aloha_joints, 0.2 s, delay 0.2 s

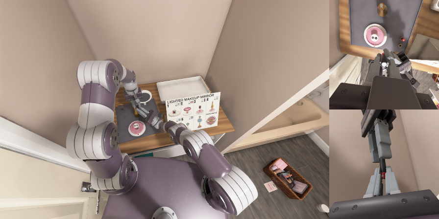R joints -36 94 29 27 -30 -100 -163, 467 246 268, 24 79 57, 96 -29 0, 13. L joints 9 17 36 83 1 44 15, 467 249 313, 0 -1 -100, 41 -91 1, 22. Torso joints 885. Base. Camera 15 11 930, 58 7 -81, 13 -99 0
[0.149, 0.301, 0.623, 1.445, 0.012, 0.770, 0.260, 0.24, -0.635, 1.647, 0.506, 0.467, -0.521, -1.741, -2.839, 0.13, 0.885, 0.000, 0.000, 0.000]

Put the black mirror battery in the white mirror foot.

[0.149, 0.302, 0.623, 1.444, 0.012, 0.770, 0.260, 0.00, -0.635, 1.645, 0.509, 0.469, -0.521, -1.741, -2.840, 0.38, 0.885, 0.000, 0.000, 0.000]
